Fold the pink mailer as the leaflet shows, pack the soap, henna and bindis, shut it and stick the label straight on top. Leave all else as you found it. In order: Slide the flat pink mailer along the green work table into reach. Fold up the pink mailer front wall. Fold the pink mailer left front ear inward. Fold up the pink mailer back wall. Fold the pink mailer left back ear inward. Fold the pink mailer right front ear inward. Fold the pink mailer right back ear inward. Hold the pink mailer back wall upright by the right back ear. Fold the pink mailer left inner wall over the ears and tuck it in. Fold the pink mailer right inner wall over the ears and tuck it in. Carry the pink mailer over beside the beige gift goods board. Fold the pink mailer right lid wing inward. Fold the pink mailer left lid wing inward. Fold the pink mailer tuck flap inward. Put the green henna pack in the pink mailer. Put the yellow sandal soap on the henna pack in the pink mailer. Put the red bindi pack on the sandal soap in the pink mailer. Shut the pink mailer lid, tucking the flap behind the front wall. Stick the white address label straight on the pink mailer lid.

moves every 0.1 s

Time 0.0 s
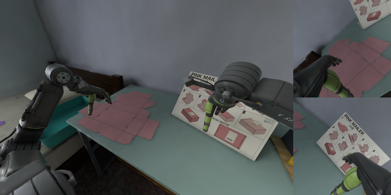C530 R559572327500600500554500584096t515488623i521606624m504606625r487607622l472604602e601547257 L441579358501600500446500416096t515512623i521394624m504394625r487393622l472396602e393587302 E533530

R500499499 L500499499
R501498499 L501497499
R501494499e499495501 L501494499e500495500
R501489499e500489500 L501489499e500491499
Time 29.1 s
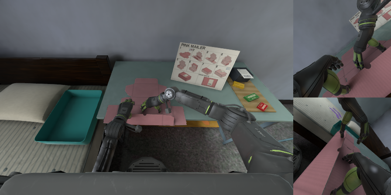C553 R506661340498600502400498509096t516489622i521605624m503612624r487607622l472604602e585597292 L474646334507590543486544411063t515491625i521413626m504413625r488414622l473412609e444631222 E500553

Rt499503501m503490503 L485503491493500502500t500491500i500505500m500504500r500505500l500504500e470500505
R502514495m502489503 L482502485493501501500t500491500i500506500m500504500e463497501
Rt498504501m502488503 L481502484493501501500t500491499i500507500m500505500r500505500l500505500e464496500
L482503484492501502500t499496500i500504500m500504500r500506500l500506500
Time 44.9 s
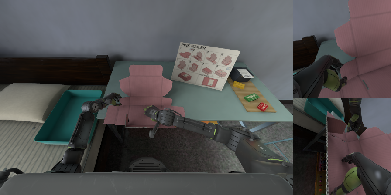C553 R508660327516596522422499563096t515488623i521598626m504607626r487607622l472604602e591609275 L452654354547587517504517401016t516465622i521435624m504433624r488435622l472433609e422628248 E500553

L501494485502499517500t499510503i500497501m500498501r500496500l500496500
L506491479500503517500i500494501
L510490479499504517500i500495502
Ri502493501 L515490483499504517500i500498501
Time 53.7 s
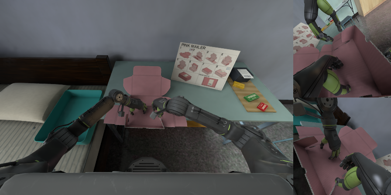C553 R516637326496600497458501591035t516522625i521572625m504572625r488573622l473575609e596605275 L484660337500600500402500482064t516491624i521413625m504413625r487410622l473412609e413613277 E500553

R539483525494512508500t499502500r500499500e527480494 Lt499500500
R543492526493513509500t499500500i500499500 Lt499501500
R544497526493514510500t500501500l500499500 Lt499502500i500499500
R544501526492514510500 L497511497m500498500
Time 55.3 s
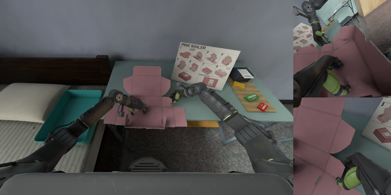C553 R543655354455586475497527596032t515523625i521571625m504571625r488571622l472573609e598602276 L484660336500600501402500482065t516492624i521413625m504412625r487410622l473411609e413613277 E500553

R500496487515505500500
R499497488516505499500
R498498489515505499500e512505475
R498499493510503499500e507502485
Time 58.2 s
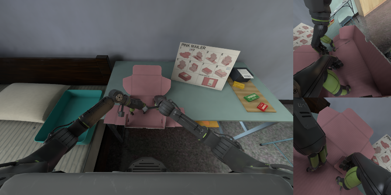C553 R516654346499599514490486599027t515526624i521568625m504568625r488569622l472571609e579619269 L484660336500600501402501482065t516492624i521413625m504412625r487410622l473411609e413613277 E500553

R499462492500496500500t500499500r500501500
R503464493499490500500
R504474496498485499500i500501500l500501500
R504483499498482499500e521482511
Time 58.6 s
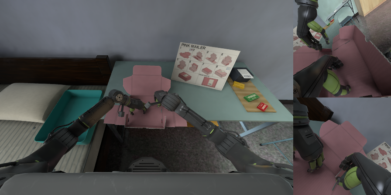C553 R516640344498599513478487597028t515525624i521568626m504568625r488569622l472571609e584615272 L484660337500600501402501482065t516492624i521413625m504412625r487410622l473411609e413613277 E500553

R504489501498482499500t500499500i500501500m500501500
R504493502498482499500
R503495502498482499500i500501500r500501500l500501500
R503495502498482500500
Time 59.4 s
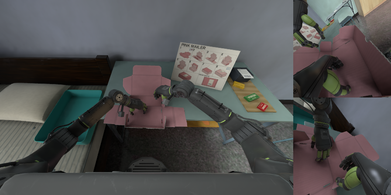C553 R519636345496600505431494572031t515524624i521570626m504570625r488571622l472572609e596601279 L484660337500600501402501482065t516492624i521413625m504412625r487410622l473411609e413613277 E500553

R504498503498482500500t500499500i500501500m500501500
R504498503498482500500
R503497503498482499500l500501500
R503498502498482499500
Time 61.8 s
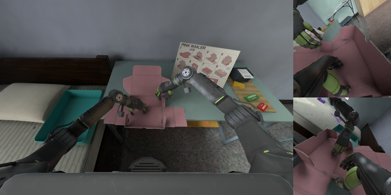C553 R526639350499600495400500504032t515524624i521570626m504572625r488572622l472574609e590593291 L484660336500600501402501482065t516492624i521413625m504412625r487410622l473411609e413613277 E500553

R500515498t500502500i500498500m500499500
R500515498502499500500t501508499i500495499m500497500r500496500l500496500
R499515498t500499500i500500501m500500501
R500514498501500500500t500507498i500496499m500498499
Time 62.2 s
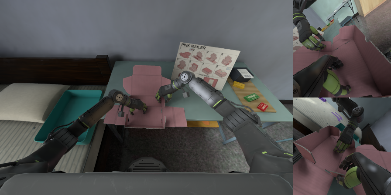C553 R526646349499600497400499503025t516529623i521567625m504570626r488567622l472569609e589596289 L484660336500600501402501482065t516492624i521413625m504412625r487410622l473411609e413613277 E500553

R500508499t499498501i500499500m500497500
Rt500505499i500496499m500497499
Rt501511497i500493498m500496499
Rt500499500i500501500m500500501r500495500l501495500
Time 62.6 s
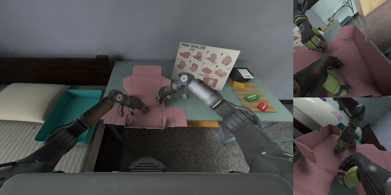C553 R527647349499600498400499504015t516534622i521562624m504567624r488567622l472569609e589597289 L484660336500600501402501482065t516492624i521413625m504412625r487410622l473411609e413613277 E500553

Rt500503500i500499500m500499500
Rt501508498i500496499m500497499r500495500l500496500
Rt502517494i499491497m500494498l500498500
Rt501515495i499492498m500495499r500498500l500498500
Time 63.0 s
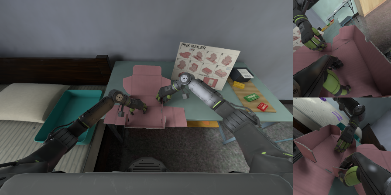C553 R527647349499600498400499504003t516542620i521558623m504563624r488562622l472564609e589597289 L484660336500600501402501482065t516492624i521413625m504412625r487410622l473411609e413613277 E500553

Ri500494499m500496500r500498500l500498500
Ri500493499m500497500r500498500l500497500
Ri500491497m500497499r500497500l500497500
Rt501509497i500490497m500497499r500497500l500497500
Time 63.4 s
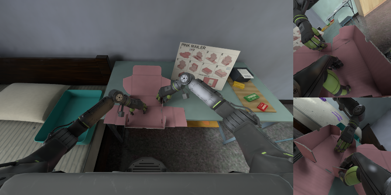C553 R527647349499600498400499504000t516544620i521557624m504559623r488559622l472560609e589597289 L484660336500600501402501482065t516492624i521413625m504412625r487410622l473411609e413613277 E500553

Rt501510496r500497500
Rl500498500
R499501499501500499500t501511496i499490497m500498500r500496498
R497502494506502497500r500496498
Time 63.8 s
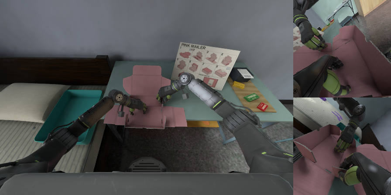C553 R526647349500600499400500504000t516544621i521557624m504558624r487557622l472558609e589597288 L484660336500600501402501482065t516492624i521413625m504412625r487410622l473411609e413613277 E500553

R494503488511504496500t501512495m500498500l500499500
R493506484513505496500t501514494i499489496m500497499r500498499l500498500e518504482
R493507485514506496500
R494508487513507497500
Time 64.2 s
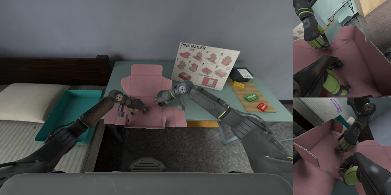C553 R524649345506599516401504511000t516544621i520557625m504557624r487556621l472556609e596599282 L484661337500600501402501482065t516492624i521413625m504412625r487410622l473411609e413613277 E500553

R494509487513507497500
R494510488513508498500
R495511489513508499500i500487495m501498500r501500500
R495511490513508500500
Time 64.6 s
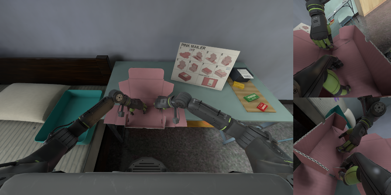C553 R522652340511593534403503523000t516544621i520557625m504557624r487556621l472556609e599603274 L484661337500600501402501482065t516492624i521413625m504412625r487410622l473411609e413613277 E500553

R496510491512507500500
R497507494507504500500
hold
hold
R499501500500500500500
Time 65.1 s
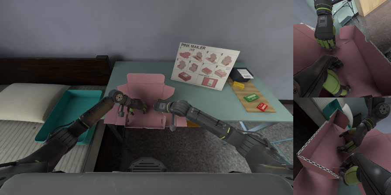C553 R521654339513589544405500530000t517544621i521557625m505557624r488556621l472556609e598608268 L484661337500600501402501482065t516492624i521413625m504412625r487410622l473411609e413613277 E500553

Rr500498499l500499500
hold
Rt502518492i499484493m500497499
R499503500t503527485i499478490m500494497r500497499
R499505500t503529483i499478489m500493497
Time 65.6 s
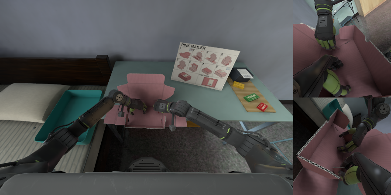C553 R521654339513589544405499530000t516545621i519557625m504556624r488555621l472555609e598608268 L484661337500600501402501482065t516492624i521413625m504412625r487410622l473411609e413613277 E500553

R500506500i499477489
R501505500t504528484i501476488
hold
hold
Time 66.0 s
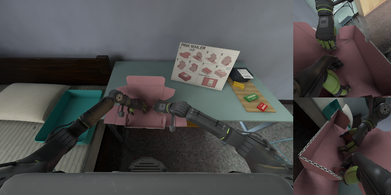C553 R521655338513589544404499530000t517546621i520557625m504556624r488554620l472555609e598608268 L484661337500600501402501482065t515492624i521413625m504412625r487410622l473411609e413613277 E500553

hold
R501504501
R501506501
R501507501
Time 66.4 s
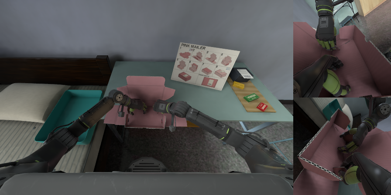C553 R520655339513589544404499529000t517546621i520557625m504556624r488554620l472555609e598609268 L484661337500600501402501482065t515492624i521413625m504411625r487410622l473411609e413613277 E500553

L497512497
R502508501
hold
Rt502527484i500475488r500499500
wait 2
L499485499
Ri500474487m500494498r500499500 L496469496499500500500
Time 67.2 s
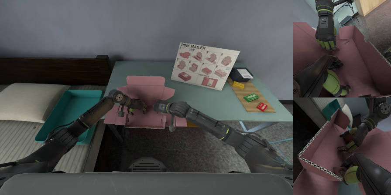C553 R520655339512589545404499529000t517546621i520558625m504556624r488554621l472555609e598609268 L484659336499600500402499482067t515493624i521412625m504411625r487410622l473411609e413612278 E500553

R503508500 L492458496501496498500t500502500i500499500
L486460492501492498500t500502500i500498500m500499500r500499500l499496499
L479467491502488497500t500503500
L473478490502484496500i500498500m500498500r500498500l499496499
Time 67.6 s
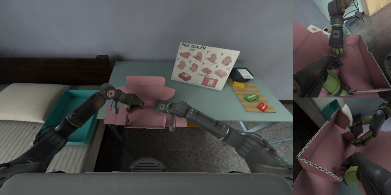C553 R520655338512589545404498529000t517546621i520558625m504556624r488554621l472555609e598609267 L480644334502600502403502475070t515495624i521410625m504410625r487410622l473410609e404609274 E500553

L470487490502483495500
L470491491503483495500t500502500i500498500m500498500r500498500l500498499
L471495491503482495500
L472497491503482495500t500502500i500498500m500498500r500498500l500498499
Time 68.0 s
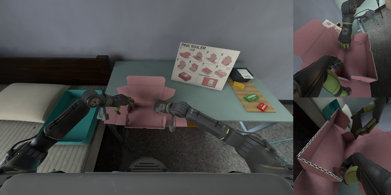C553 R520655339512589545404499529000t517546621i520558625m504556624r488554621l472555609e599609267 L466638330509599508415512448075t515498624i521408625m504408625r487408622l472406607e392607260 E500553

L472499490503483495500
L473501490504483495500t500502500i500498500m500498500r500498500
Rt502527484i499473486 L474503489505484495500
L475504488506484495500t500503500i500498500m500497500r500498500l500499500
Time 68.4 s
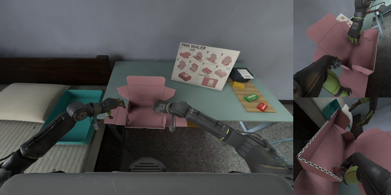C553 R520655339512589545404499529000t517546621i520558625m504556624r488554621l472555609e599609267 L454638326514598517432522430079t515500624i521406625m504406625r487406622l472405607e383604243 E500553

L477507487508485495500i500498500
L480510486509485495500t500503500i500497500m500497500r500497500l500497499
L482513486510486495500
L482514485510486495500t501503500i500497500m500497500r500497500l500497499
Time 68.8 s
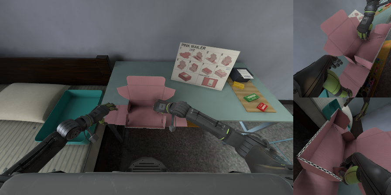C553 R521655339513589545404499530000t517546621i521558625m504556624r488554621l472555609e599609267 L446641321516594531449535421085t514503624i521403625m504403625r487403622l472403606e384604222 E500553

L483517485511487495500
L485519485512487495500t500503500i500497500m500497500r500496500l500497499
L487521484513488496500
L489522484514489496500t500503500i500497500m500496500r500496499l500498499
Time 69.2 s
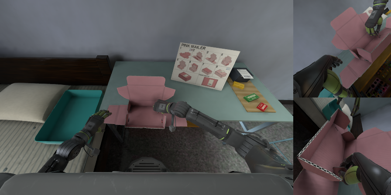C553 R521655339513588545405499530000t517546621i521557625m504556624r488554621l472555609e599609268 L437650314515584552470554422092t515507624i521399625m504400625r487399622l472400605e397608201 E500553

L490524484514490496500
L491525484514490496500t500503500i500497500m501496500r500497500l500496498
L491527485514489496500
L491530485514489496500t500503499i500498499m500497500r500497500l500497498
